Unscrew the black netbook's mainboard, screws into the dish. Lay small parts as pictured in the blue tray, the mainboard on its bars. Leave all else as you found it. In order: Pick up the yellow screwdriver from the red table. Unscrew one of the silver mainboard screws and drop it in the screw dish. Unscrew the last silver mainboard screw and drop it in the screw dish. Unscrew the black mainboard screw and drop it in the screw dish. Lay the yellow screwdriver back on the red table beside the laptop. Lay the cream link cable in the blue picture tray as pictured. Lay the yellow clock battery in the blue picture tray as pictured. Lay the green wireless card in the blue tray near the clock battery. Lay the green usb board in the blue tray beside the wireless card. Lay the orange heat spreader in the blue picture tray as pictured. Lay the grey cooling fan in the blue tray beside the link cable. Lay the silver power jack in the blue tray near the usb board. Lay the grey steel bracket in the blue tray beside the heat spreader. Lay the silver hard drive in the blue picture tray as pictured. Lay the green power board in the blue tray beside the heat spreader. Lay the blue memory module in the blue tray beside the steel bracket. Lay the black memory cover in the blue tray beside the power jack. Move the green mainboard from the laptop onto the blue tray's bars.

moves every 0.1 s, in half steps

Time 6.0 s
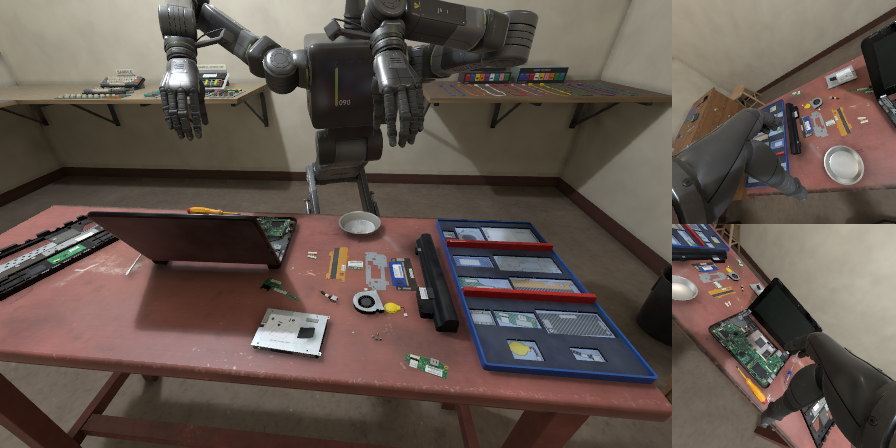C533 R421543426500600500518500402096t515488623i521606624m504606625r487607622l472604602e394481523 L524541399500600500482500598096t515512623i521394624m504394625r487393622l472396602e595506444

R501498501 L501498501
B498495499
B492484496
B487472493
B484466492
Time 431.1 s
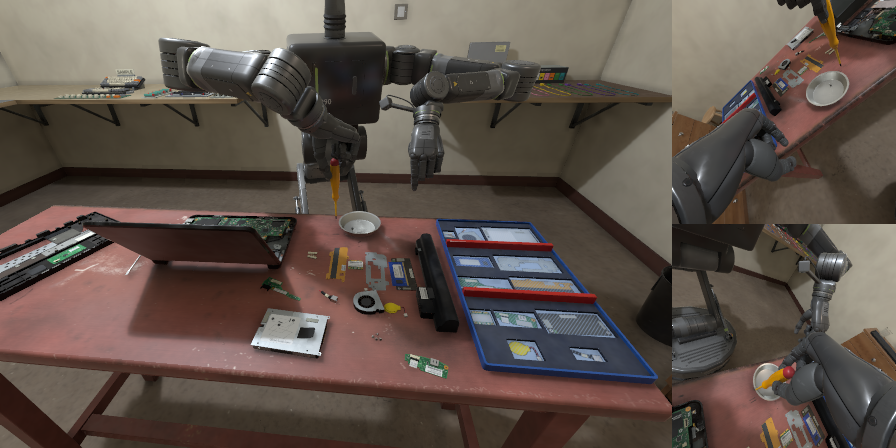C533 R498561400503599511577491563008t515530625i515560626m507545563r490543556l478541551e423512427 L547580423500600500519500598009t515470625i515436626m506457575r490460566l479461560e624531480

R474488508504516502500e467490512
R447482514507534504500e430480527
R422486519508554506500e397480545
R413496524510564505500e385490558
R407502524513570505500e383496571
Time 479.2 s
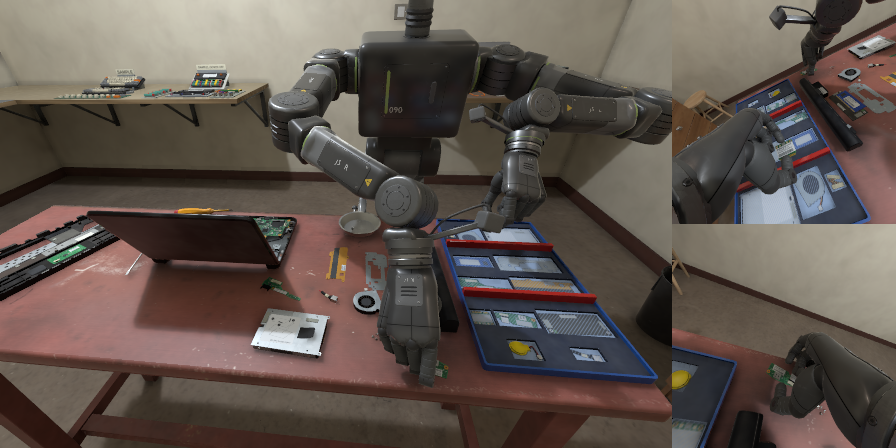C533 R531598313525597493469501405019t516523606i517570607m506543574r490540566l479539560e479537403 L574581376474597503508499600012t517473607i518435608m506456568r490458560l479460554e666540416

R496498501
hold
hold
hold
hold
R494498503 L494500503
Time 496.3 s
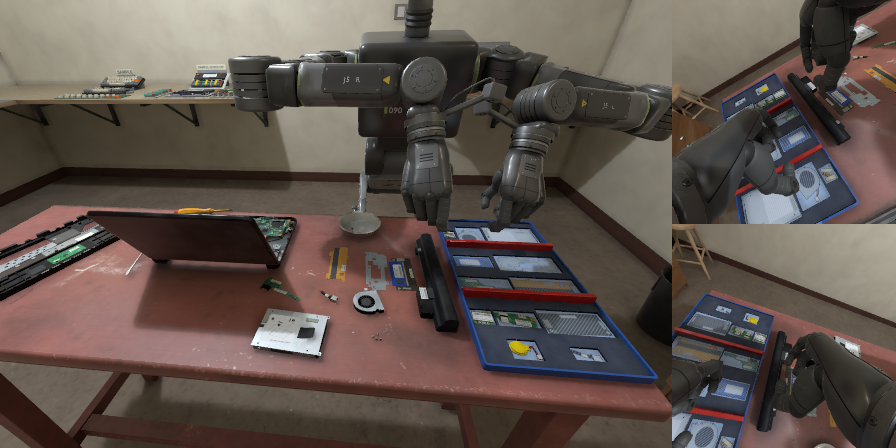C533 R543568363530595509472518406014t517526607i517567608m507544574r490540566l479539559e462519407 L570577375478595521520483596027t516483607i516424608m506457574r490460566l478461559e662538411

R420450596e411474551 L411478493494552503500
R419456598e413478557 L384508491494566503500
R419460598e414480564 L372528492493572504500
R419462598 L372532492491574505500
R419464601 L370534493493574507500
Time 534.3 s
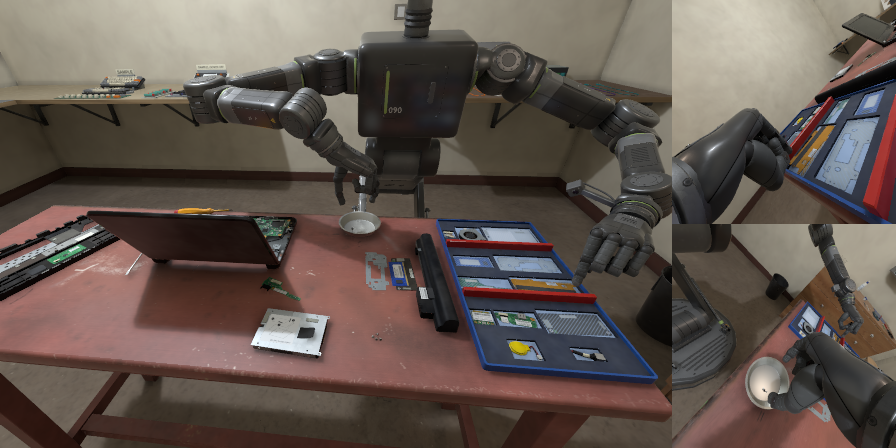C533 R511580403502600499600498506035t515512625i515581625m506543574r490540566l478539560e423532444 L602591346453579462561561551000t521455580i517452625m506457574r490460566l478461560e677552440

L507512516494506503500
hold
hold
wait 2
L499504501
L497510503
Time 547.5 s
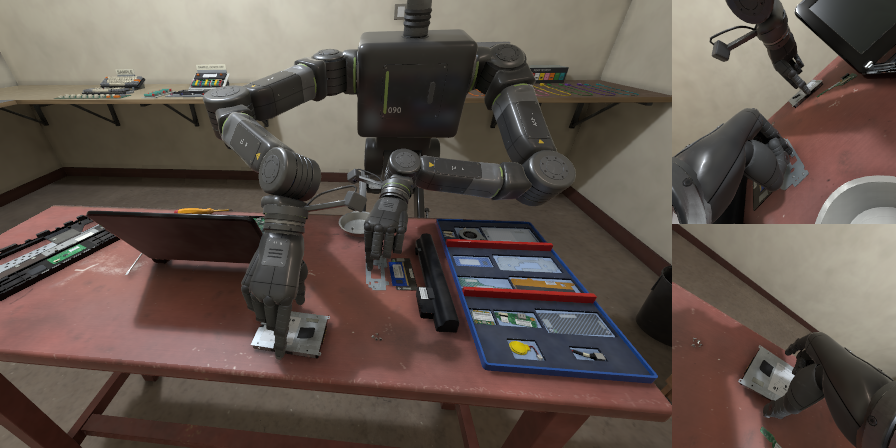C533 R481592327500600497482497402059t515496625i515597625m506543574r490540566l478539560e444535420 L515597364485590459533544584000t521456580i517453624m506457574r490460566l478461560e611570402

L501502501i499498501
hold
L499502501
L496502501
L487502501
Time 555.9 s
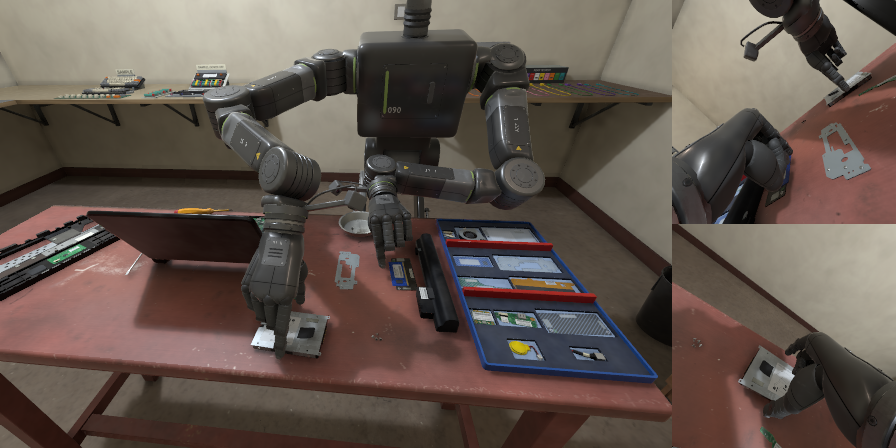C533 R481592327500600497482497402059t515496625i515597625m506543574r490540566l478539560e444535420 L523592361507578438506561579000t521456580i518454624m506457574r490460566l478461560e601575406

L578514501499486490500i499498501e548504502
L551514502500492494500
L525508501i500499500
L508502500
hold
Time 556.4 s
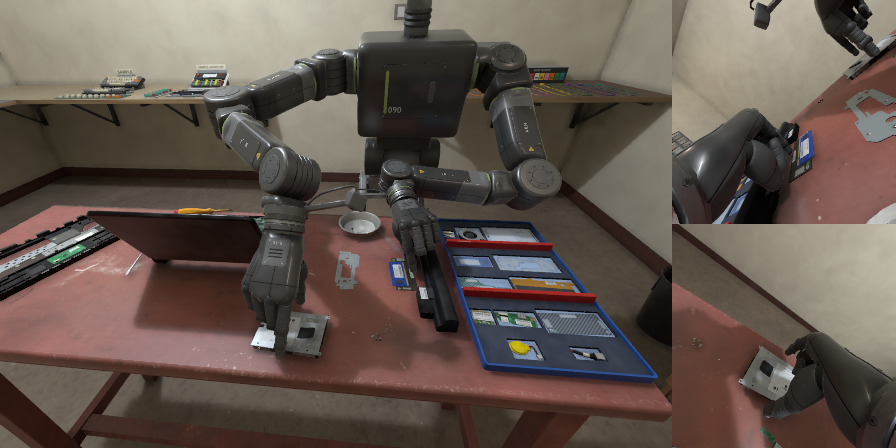C533 R481592327500600497482497402059t515496625i515597625m506543574r490540566l478539560e444535420 L535595361515578439504561579000t521456580i517452624m506457574r490460566l478461560e608576407

hold
hold
L497500503
L494504503
L494504503
L499504501
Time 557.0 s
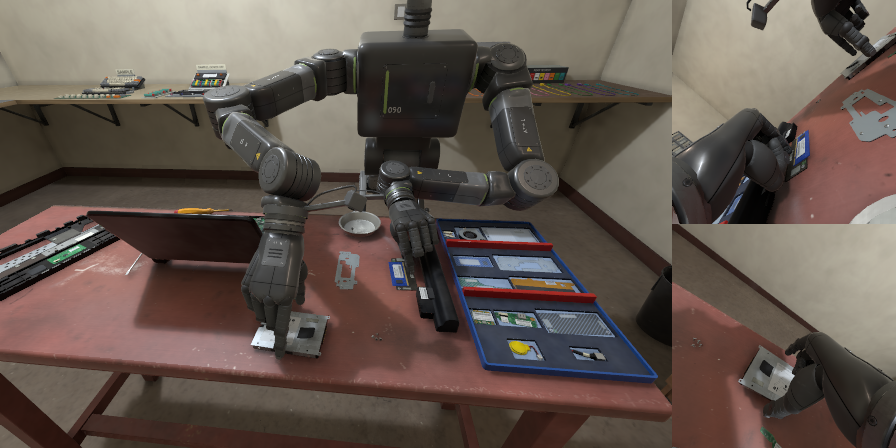C533 R481592327500600497482497402059t515496625i515597625m506543574r490540566l478539560e444535420 L534596361515578439504561579000t521456580i518452624m506457574r490460566l478461560e607576407

hold
hold
hold
L501498501
L501500501
L501502501
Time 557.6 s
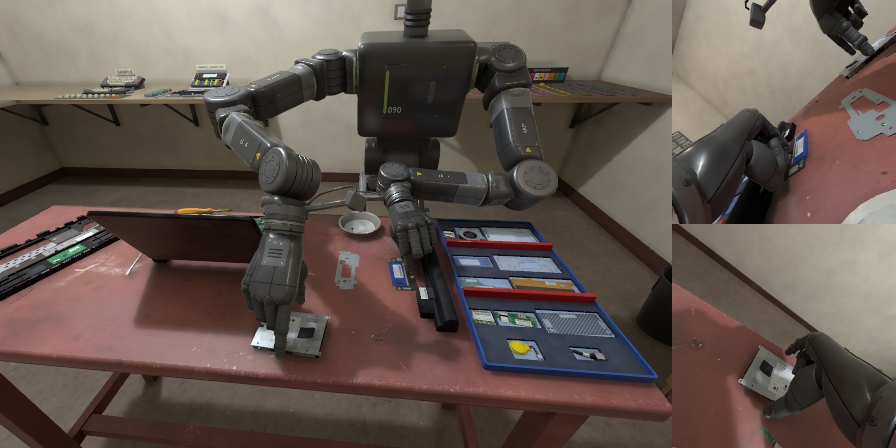C533 R481592327500600497482497402059t515496625i515597625m506543574r490540566l478539560e444535420 L534597361515578439504561579000t521456580i518452624m506457574r490460566l478461560e607576408

L501504501i499497501
L501504501
L501504501
L500504500i500499500
L499502501
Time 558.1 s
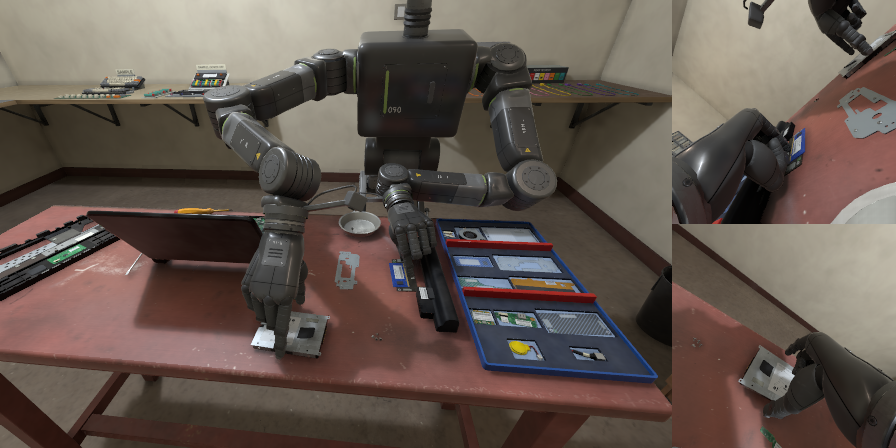C533 R481592327500600497482497402059t515496625i515597625m506543574r490540566l478539560e444535420 L533597361515578439504561579000t521456580i517448625m506457574r490460566l478461560e607577408

L494502503i500502500
L489502502i501505499
L483502502
L479502504
L479504504i501508497
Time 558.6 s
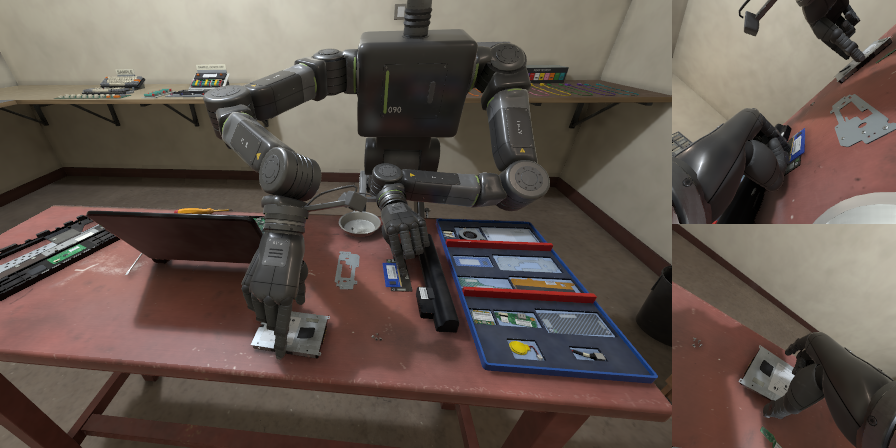C533 R481592327500600497482497402059t515496625i515597625m506543574r490540566l478539560e444535420 L530597361515578439504561579000t521456580i517448626m506457574r490460566l478461560e603577408

L479504504i501508497
L481502504i501508497
L489504502i502510496
L494504503i502510496
hold
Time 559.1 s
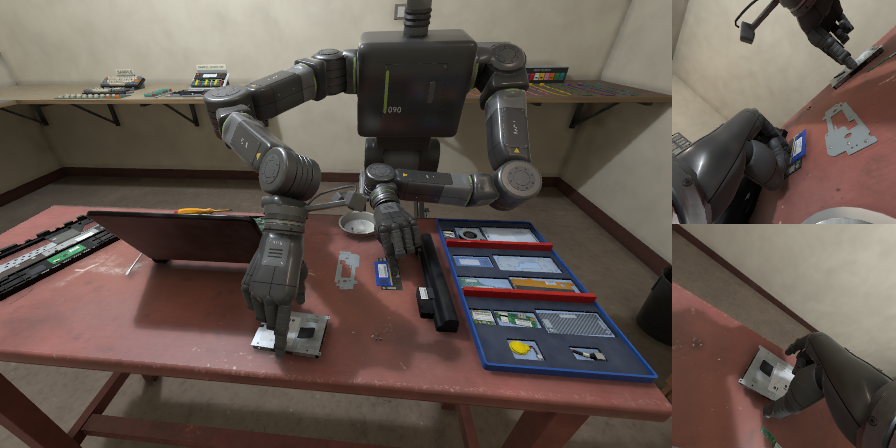C533 R481592327500600497482497402059t515496625i515597625m506543574r490540566l478539560e444535420 L526597361515578439503562579000t521456580i517452625m506457574r490460566l478461560e599577409

L501504501
Li501509497
Li501507497
Li501508497
L503504503i501507497
L501494501500500500500i502509496
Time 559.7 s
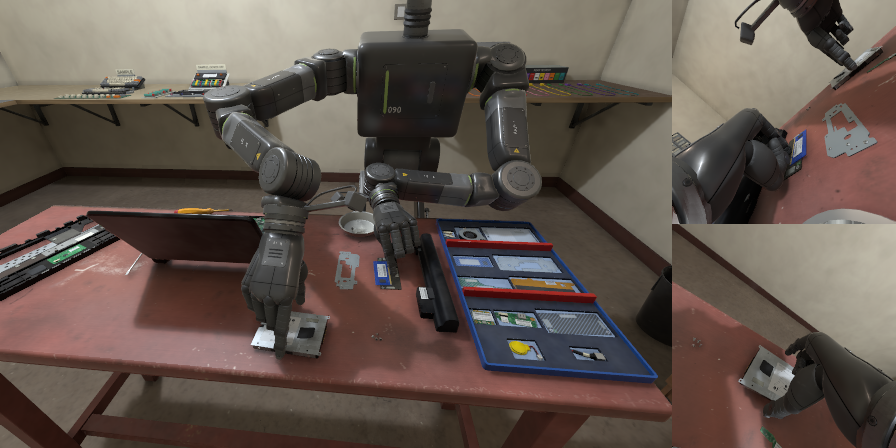C533 R481592327500600497482497402059t515496625i515597625m506543574r490540566l478539560e444535420 L526597361515578439504562579000t521456580i517453624m506457574r490460566l478461560e599577409

L501474501501500499500i501508497
L503452503i501508497
L503432503i499500500
L503428503i499497501e495472480
L503448500
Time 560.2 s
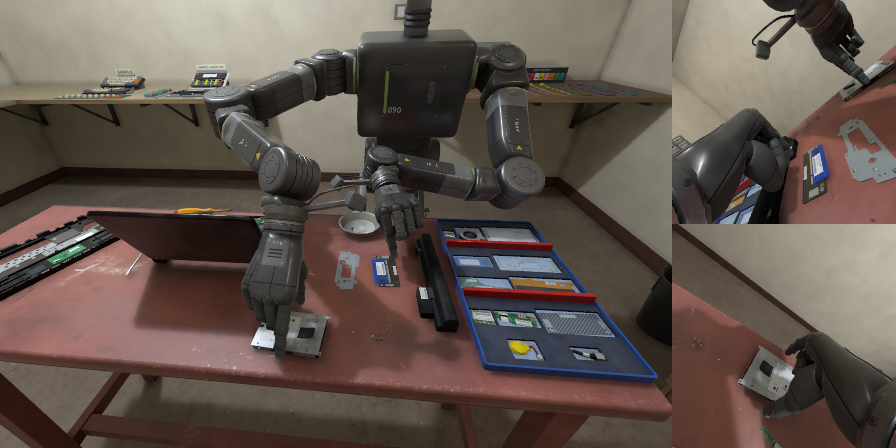C533 R481592327500600497482497402059t515496625i515597625m506543574r490540566l478539560e444535420 L526585361515578439504561579000t521456580i518458622m506457574r490460566l478461560e598573406

Li499494502
hold
L501498501
Li500501500
Lt500500502i500498501
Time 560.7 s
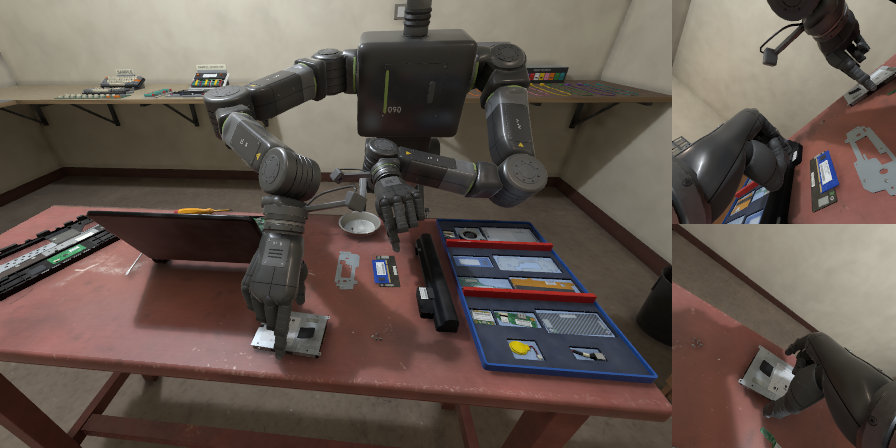C533 R481592327500600497482497402059t515496625i515597625m506543574r490540566l478539560e444535420 L526583361515578439504561579000t521456580i517452624m506457574r490460566l478461560e598572405

Lt499502517i498484504
Lt496519538i497462504
Lt494547541i498450499
Lt495551527i500457496l501500500
Lt498539508
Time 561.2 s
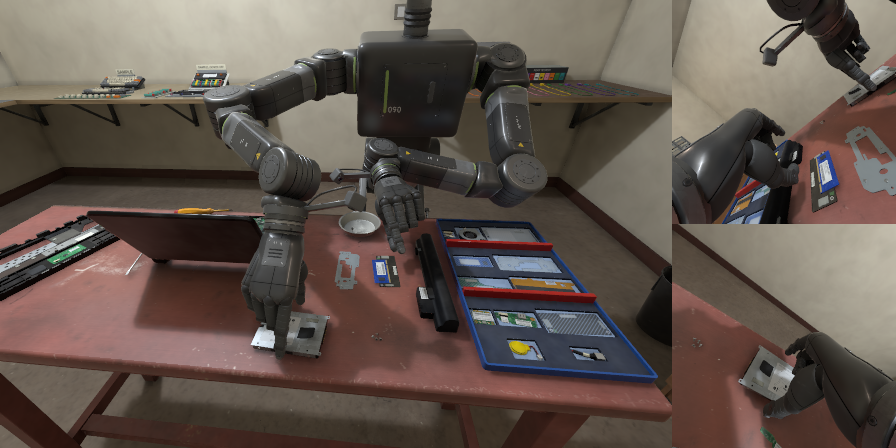C533 R481592327500600497482497402059t515496625i515597625m506543574r490540566l478539560e444535420 L526583361515578439504561579046t516493625i515407627m506457574r490460566l478461560e598572405

Lt499519498
hold
hold
hold
hold
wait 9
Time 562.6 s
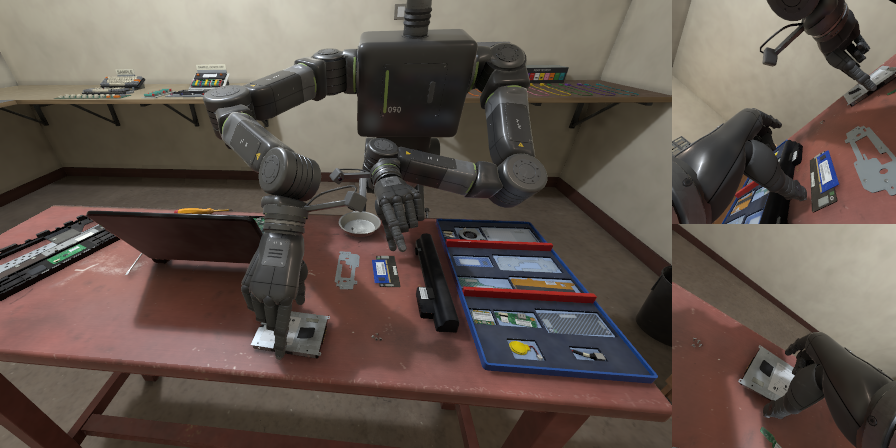C533 R481592327500600497482497402059t515496625i515597625m506543574r490540566l478539560e444535420 L526583361515578439504561579071t515512623i515396624m506457574r490460566l479461560e598572405

R501460501 L499480501507518504500t500489501i499505501
R503422503 L491468503515538508500t500485501i499511501
R509390513500500500500 L483476502522556509500t500484497i499512501
R519388526 L474498505527566508500t500486490i500508500e575480487
R532398552 L470512503530572505500t501487483i500509491e578472484
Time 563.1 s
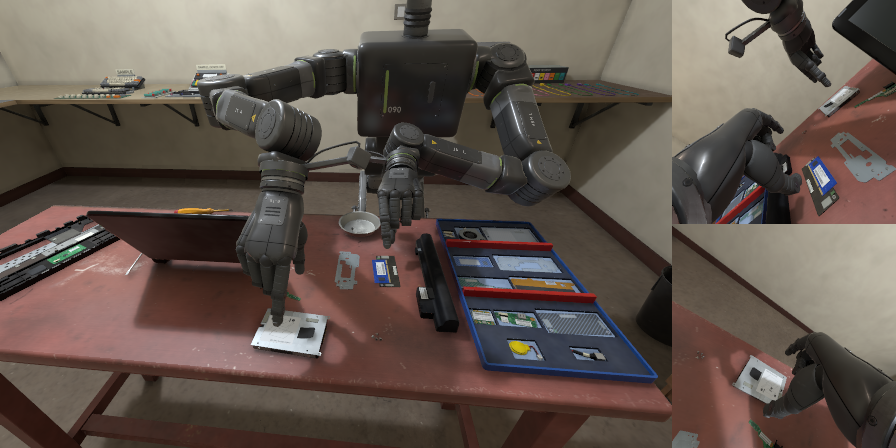C533 R482574329500600497482497402059t515496625i515597625m506543574r490540566l478539560e442527420 L521580362492586450529550581046t515494621i515409626m506457574r490460566l479461560e610569402

R544424576e478462518 L469518502532572502500t501490486i501510486e568462482
R548458598e472474526 L470522500534572498500t500495492i501511483
R540482610 L470520500533572497500i500502499r500500499
R513498614 L470520500531570493500t500495499i500501503m501500497r500500497l500499498e508444473
R485498607 L470520498527566491500t500501501i500501498m501500500r499500500l500499500e483448473
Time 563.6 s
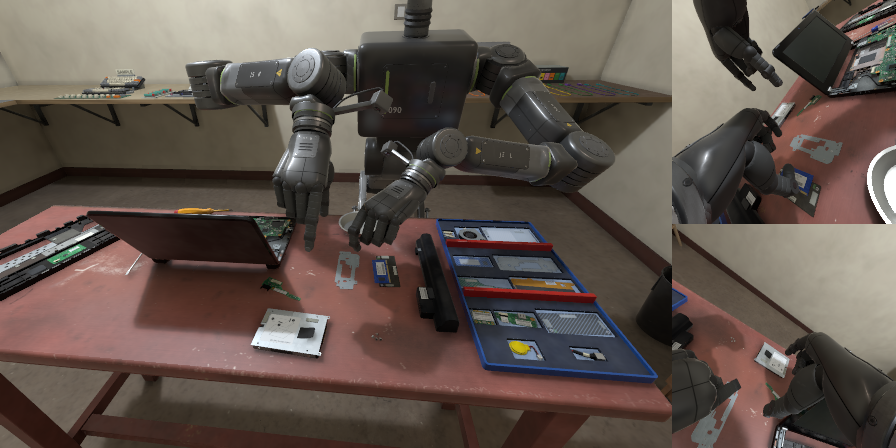C533 R491563353500600497482497402059t515496625i515597625m506543574r490540566l478539560e433522428 L513586364475596488576527559031t516483607i515419616m506456574r490460565l479461559e621557397

R458500602 L469520496524564488500t500499501i500504495m501500500r500500499l500500499e457452475
R440500594 L468522498525562485500t500499500i500504495m500500498r500499498l500500498e431466479
R428502587 L469522499522564482500t500500499i500500496m499500501r500500501l500500501
R427508580 L470524503520564481500t500501500i500499500r500500501l500500501
R430516574 L474526505516560482500t500502499i500499498m500500502
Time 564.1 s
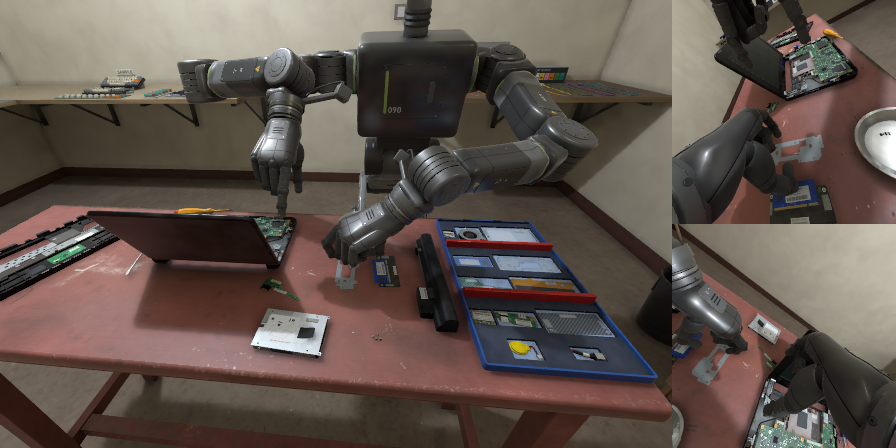C533 R476564376500600497482497402059t515496625i515597625m506543574r490540566l478539560e419523452 L505592364491598519599506512028t516483607i516423608m506457573r490460565l478461559e602549392

R434538570 L483534505513548485500r500500501e384476510
R443560562 L491536503507534488500l501500500e403476514
R465568541 L499522501502518493500e443486509
R487562518 Le477494505
R498536504 L504500499
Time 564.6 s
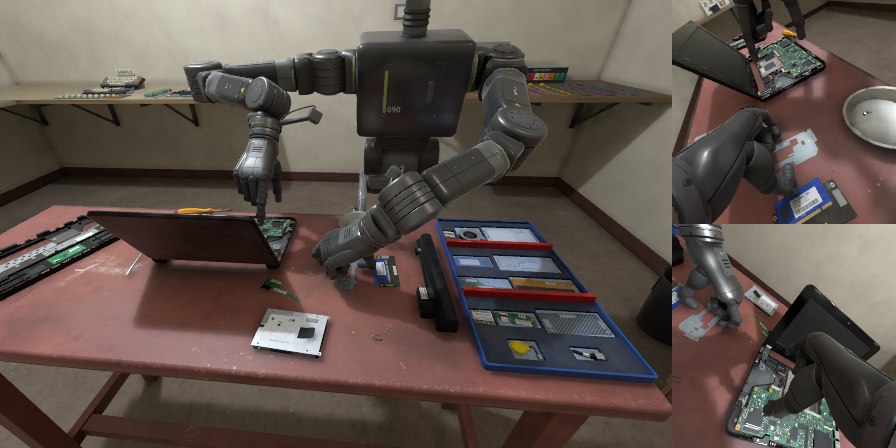C533 R464578388500600497482497402059t515496625i515597625m506543574r490540566l478539560e414525472 L503599365506596526599498486029t516483607i516423608m506457574r490460566l479461559e583545395

hold
R501498501 L501498501500500500500
hold
hold
hold
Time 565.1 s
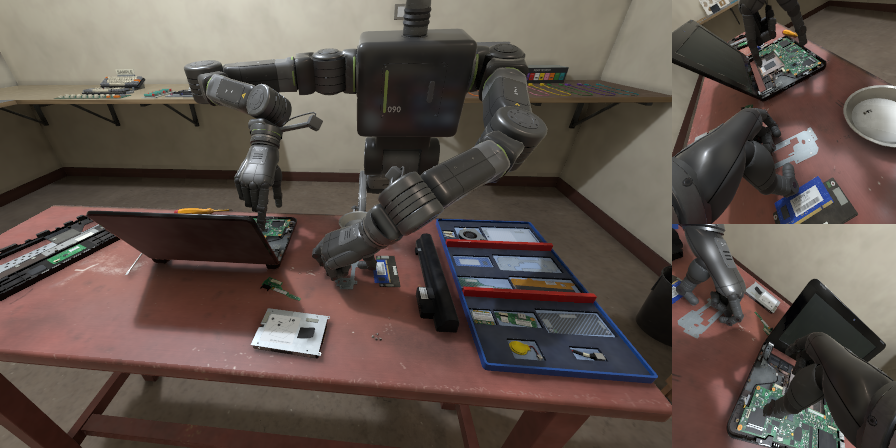C533 R463580388500600498482498402059t515496625i515597625m506543574r490540566l478539560e414526472 L503599365506596526599498486029t516483607i516423608m506457574r490460566l479461559e583545395

L504500507
L502502511
L504506510500502500500e504496496
L503506506e499492496
L503504500
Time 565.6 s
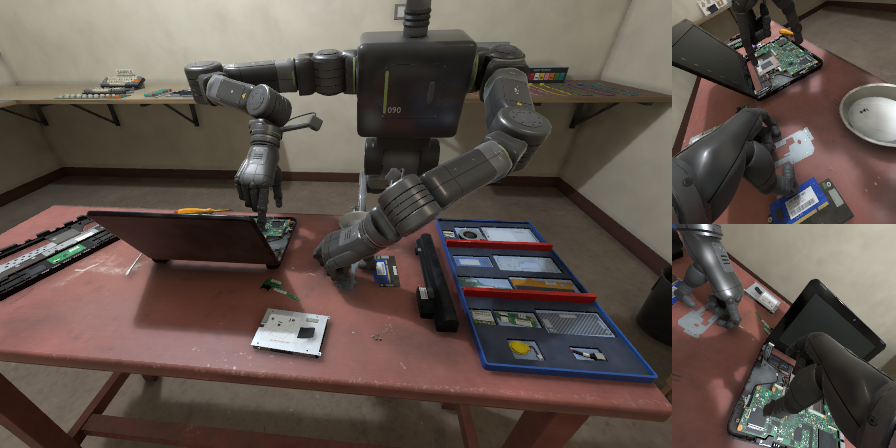C533 R464580388500600498482498402059t515496625i515597625m506543574r490540566l478539560e414526472 L503600366506596526599498485028t516483607i516423607m506457574r490460566l479461559e584545394

L501502501
Li500499500
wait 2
Lt501495500i501504501
hold
Li500505501
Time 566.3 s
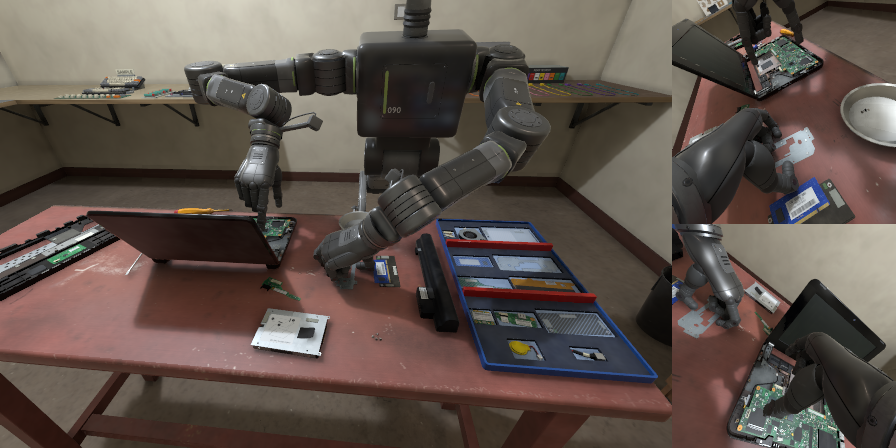C533 R464580388500600498482498402059t515496625i515597625m506543574r490540566l478539560e414526472 L503600366506597526599498485023t517479607i517426607m506457574r490460566l479461559e584545394

Lt500497500i500505501
Lt500498500i500505500
Li500505500
Lt500499500i500505500
L503498500t500500499i500502499
Lt500497499i500503499m500500497r500500497l500500498
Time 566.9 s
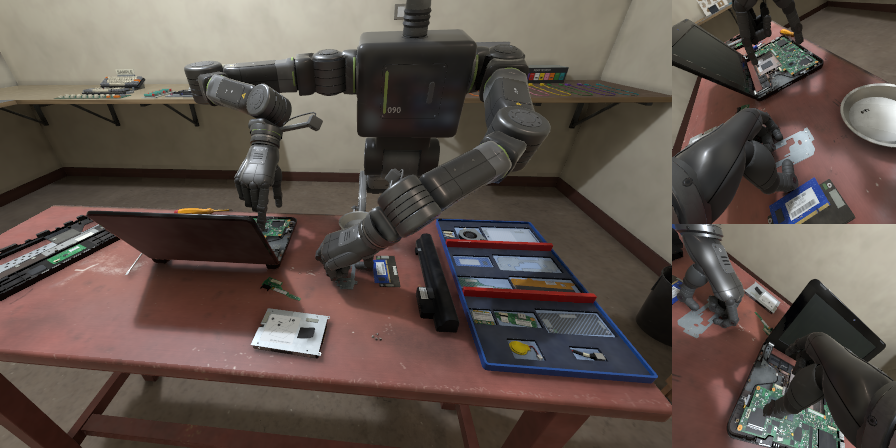C533 R464580388500600498482498402059t515496625i515597625m506543574r490540566l478539560e414526472 L503600366506596526599498485019t517478607i517431608m506457574r490460566l479461559e584545394

L504500502
Lt500495499i500504499m500500497r500500497l501500497
Li501505499m500500497r500500497
Lm500500497r500500497l501499498
Lm500500497l500500498
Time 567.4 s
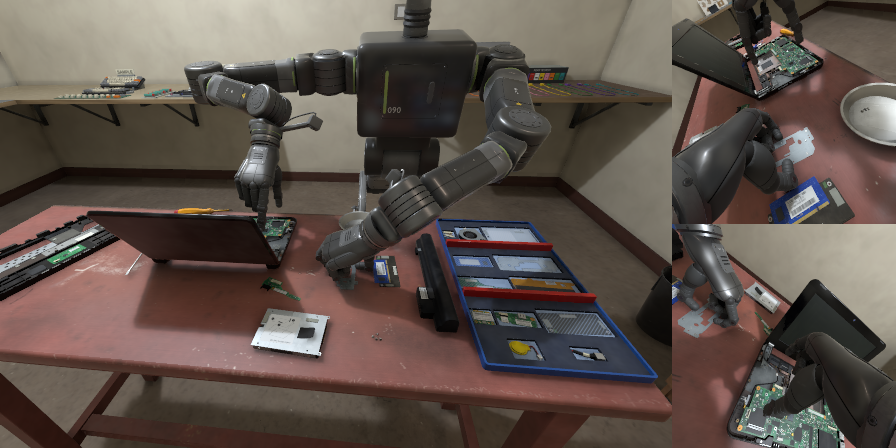C533 R464580388500600498482498402059t515496625i515597625m506543574r490540566l478539560e414526472 L503600366506597526599498485019t517477607i517431608m506456569r490460562l479461556e584545394

Lm500500497r500500497l500500498
R504494499 Lm500500497l500500498
R519478485 L501492504
R536464466 L503484503500498500500
R563480441 L507474502499494499500t500497498i500504498m500499499r500499499l500499499
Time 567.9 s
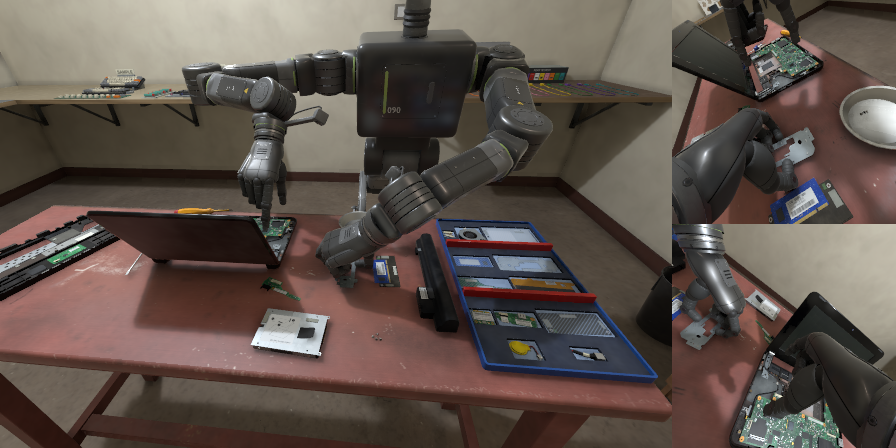C533 R468576383500600497482497402059t515496625i515597625m506543574r490540566l478539560e415526466 L503599366506597526599498486019t517477607i517431608m506456566r490460559l479460553e585544394

R582508423e538510377 L518470499499486499500t500498499i500503499m500499500r500498500
R591526412e552516369 L545468499499472499500m500500501l500499501
R588530409e562518376 L578468498500458497500m500500502r500499501
R580532404e569524389 L606474499502448496500
R562528393e570518405 L617482500502442496500
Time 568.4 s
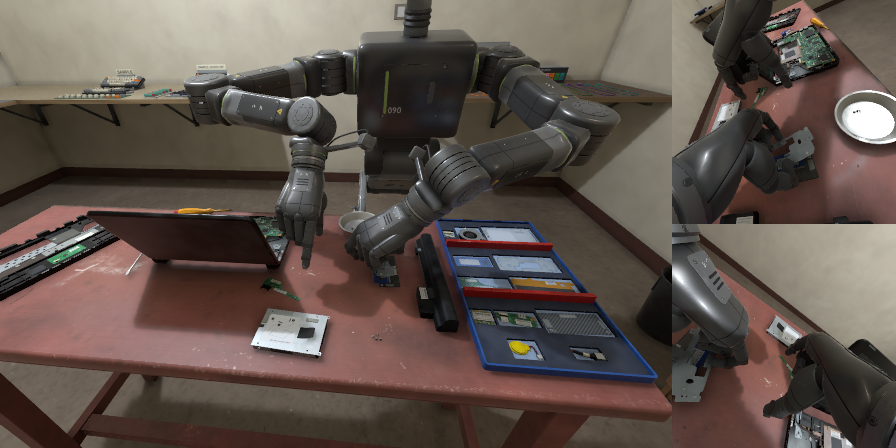C533 R489583360500600498482498402059t515496625i515597625m506543574r490540566l478539560e428530435 L520592365501597526598495519019t517477607i517430608m506456567r490458559l478459554e609541390

R526520385e560512427 L622488501502438496500m500500501
R491516382e551508444 L622490504503438494500t500497499i501505498
R459508383 L623488503504438496500m500500499
R443508392 L623488500504438496500t500496499i501506498r500500499l500500499
R450522423499500501500 L623490500504438496500m500500498e603476551
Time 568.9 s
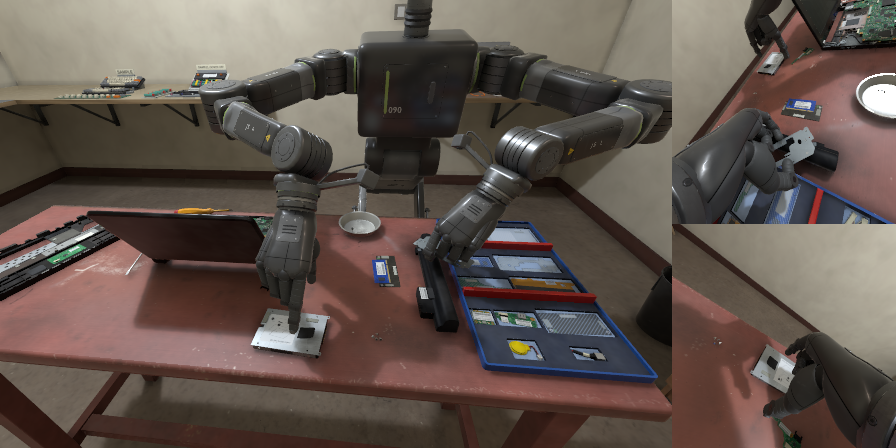C533 R484587331500600499482499402059t515496625i515597625m506543574r490540566l478539560e441532421 L551590365490596525574491567019t517477607i517431608m506456566r490458559l478459554e644534398

R466538455 L623490500504438496500m500500498r499499498l500500498e594478557
R484530482 L622490501506438497500e587482561
L620492500507438496500e579488563
L620494500507440496500e570490566
L612500499506444497500e559492563
